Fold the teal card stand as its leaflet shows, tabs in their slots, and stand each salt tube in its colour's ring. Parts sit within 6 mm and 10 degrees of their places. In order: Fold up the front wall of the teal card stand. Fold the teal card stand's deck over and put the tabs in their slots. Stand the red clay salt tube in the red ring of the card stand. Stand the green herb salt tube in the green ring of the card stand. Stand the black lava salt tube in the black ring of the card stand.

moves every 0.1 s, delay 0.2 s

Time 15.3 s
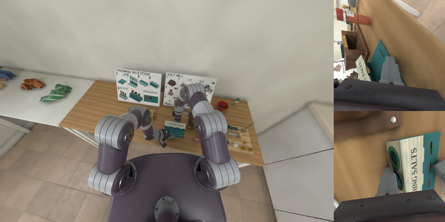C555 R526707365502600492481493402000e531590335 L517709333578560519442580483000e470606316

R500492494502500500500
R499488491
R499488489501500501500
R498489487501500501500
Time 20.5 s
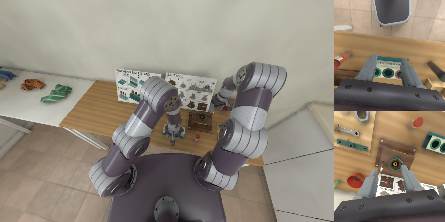C555 R584654356499600500403499476056e565550309 L511681319500600500404501529055e496558303

L499499499
hold
hold
R499498498 L498499498
R498498498 L498500498
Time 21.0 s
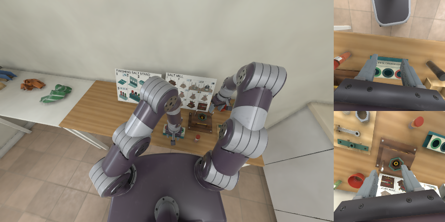C555 R584654356500600500403500476056e565550309 L511680319500600500404500529055e496558303

hold
hold
hold
B500498500
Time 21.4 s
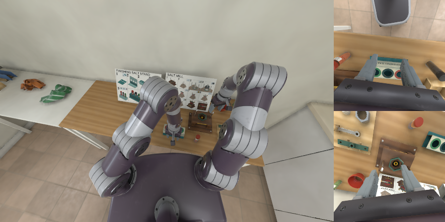C555 R584654356500600500403500476056e565550308 L511681319500600500404500529055e496558303

B501490500
B502477499
L502499499 B502463498
B503452498
B503445498
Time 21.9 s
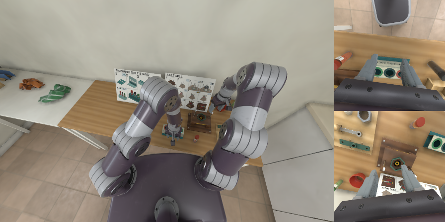C555 R585654356500600500403501476056e567550309 L512680319501600500404501529055e498558303

B504442497
B503443497
B503448498
B503457498
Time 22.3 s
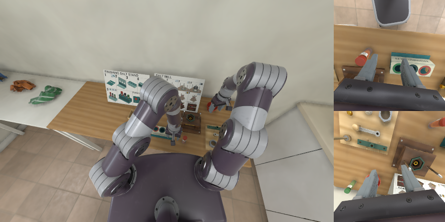C555 R584654356500600500403500476056e568550309 L511680319500600500404500529055e499557303

B502468499
B501483499
hold
hold
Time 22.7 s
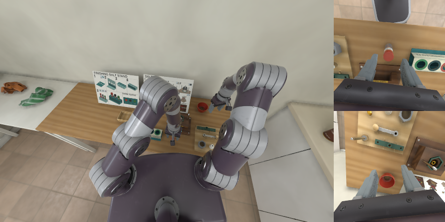C555 R583654356499600500403499476056e562549308 L510680319500600500404500529055e493557302

hold
hold
hold
hold
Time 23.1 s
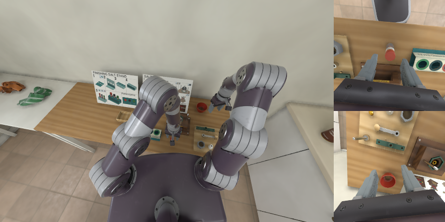C555 R584654356500600500403500475056e565549308 L511680319501600500404501529055e496557303

hold
hold
L497506499500500500497
L497514500500500500488
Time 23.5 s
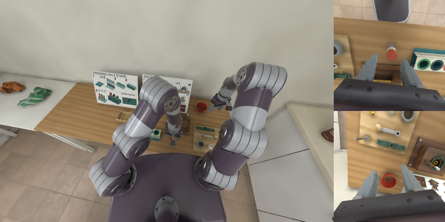C555 R584654356500600500403500476056e564550308 L511680319500600500404500529055e495557303

L497524501
L496530501
L496527500
L497519499501500500496
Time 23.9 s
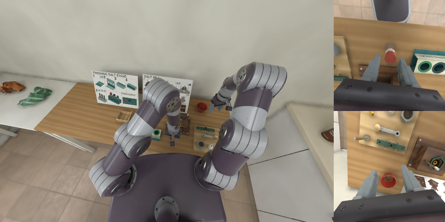C555 R584654356500600500403500476056e565550309 L511686320500600499404500529043e498562306

L498511499
L499506499
hold
hold
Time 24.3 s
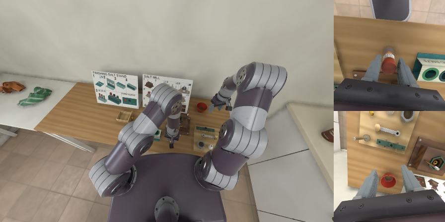C555 R584654356500600500403500476056e565550308 L510695320500600500404500529039e501570309

L499499499500500500475
hold
hold
hold
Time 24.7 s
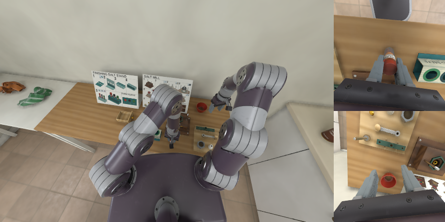C555 R584654356500600500403500476056e565550308 L510696320500600500404500529029e501571310

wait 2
R503502504502502499500 L498490499500503499500
R507506511503505498504 L498479499500506499500
R512511520506509498500 L495467501500510500500
R516516528509512497500 L489461504500514501500
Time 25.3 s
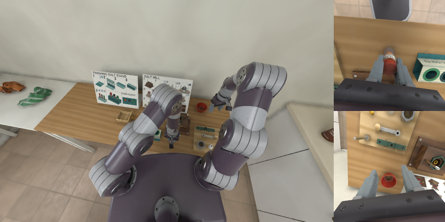C555 R584654356500600500403500476056e565550309 L510696320500600500404500529029e500569309

R519518532510513497500 L477467509500516501500
R520519534511514497500 L465479514500516500500
R521519535512514497500 L455490517500516500500
R521519535512514497500 L449497519500517501500
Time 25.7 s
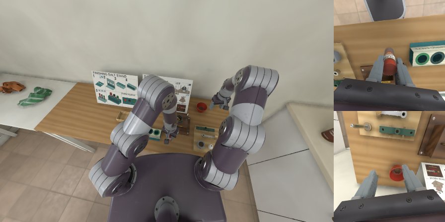C555 R591661368504599511400505492060e568557315 L505681322500600500412500547029e492557306

R521518534512514498503 L446499520500517501500
R521518534512514499500 L447499520501516501500
R521518534513514499497 L446499520501517501500
R521518534513513499500 L448499520501517501500
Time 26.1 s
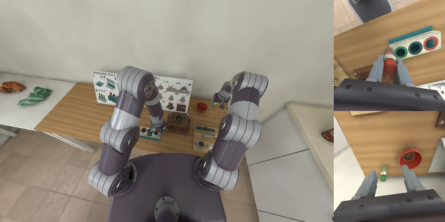C555 R601670382511596524401508514063e573567321 L485678330501600499426501567029e477554312

R521517533513513499500 L450501519500516501500
R519516531513512500500 L455504517500514501500
R514512524510509500500 L468506512501511501500
R510507515507506500500 L481507506501507501500
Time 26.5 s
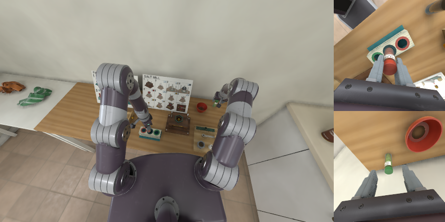C555 R610678397518591537406505534060e577581327 L464679338501600499444501583029e461555317

R505502507 L491504501501504501500
L497501499
hold
hold
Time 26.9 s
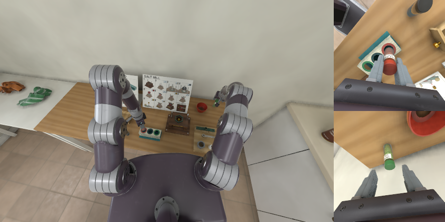C555 R615682404521587544410500543060e579589329 L455681341501600500455500589029e454558320

hold
hold
L499500500
hold
hold
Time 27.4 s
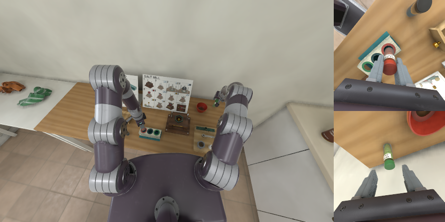C555 R615682405521587545410500543060e579589330 L455681342500600500455500589029e455558320

hold
R500505501500500500495 L500501497
R501512504500500500486 L501504495
R503521508 L501508496
R504525510 L500511498
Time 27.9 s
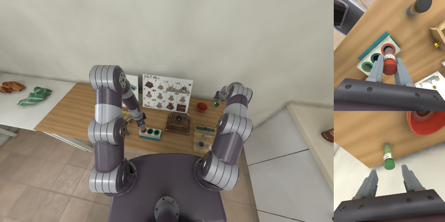C555 R615683405521587545410500543055e579590330 L455682342500600500455500589029e455558320

R504523509 L499516499
R503516506501500500496 L499521499
R502508504 L499520498
R500504502501500499473 L499515499
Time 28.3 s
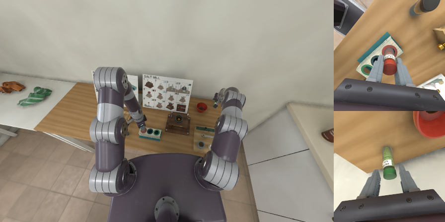C555 R617693409521587544410500543046e580602332 L455687341500600500455500589029e455562323

L499510499
L499506499
L500503499
L500500499
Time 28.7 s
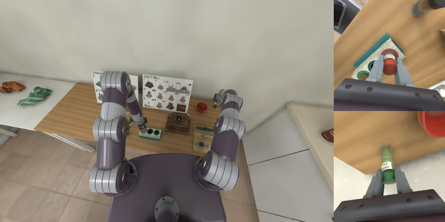C555 R618695411522586545410501543029e580606333 L455694341500600500455500589029e455569327

hold
hold
R498492496 L499499499500500500515
R496483493 L499499499500500500518
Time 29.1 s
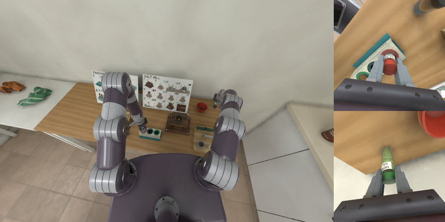C555 R618695411522586545410501543029e580606333 L455695341500600500455500589029e455570328

R489469488500499500500 L499494499
R480461481 L499486498500500500504
R473457477500497500500 L496476498
R468458474499496501500 L492470499
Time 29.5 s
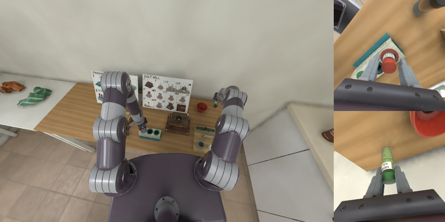C556 R615687407522586546409500542029e579597331 L455694341500600500455500589051e455569327

R466463472499496501500 L481474499
R465469469499496500500 L469483499500500500504
R464480464499496500500 L458493499
R463488460499496500500 L453498498
